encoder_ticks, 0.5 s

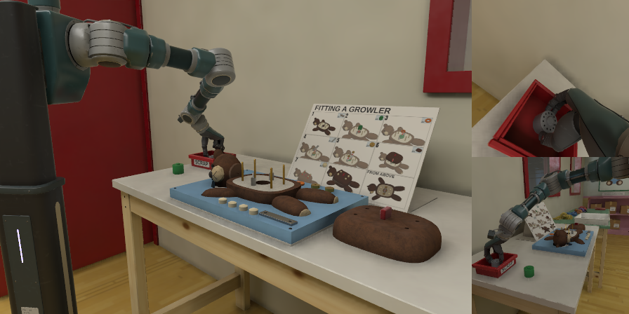R joints 77 50 -109 85 40 -61 97, 607 -321 5, -2 -4 -100, 79 -61 0, 38, tips 15 18 125, 24 71 126, 7 72 126, -10 43 56, -22 41 51. Torso joints 752. Base. Camera -864 -623 308, 97 13 -20, 13 -99 -2
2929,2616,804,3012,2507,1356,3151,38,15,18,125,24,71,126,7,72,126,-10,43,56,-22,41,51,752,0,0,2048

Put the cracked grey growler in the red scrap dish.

2944,2628,812,3034,2517,1338,3139,54,15,10,125,24,81,126,7,82,126,-10,41,58,-21,40,53,752,0,0,2048
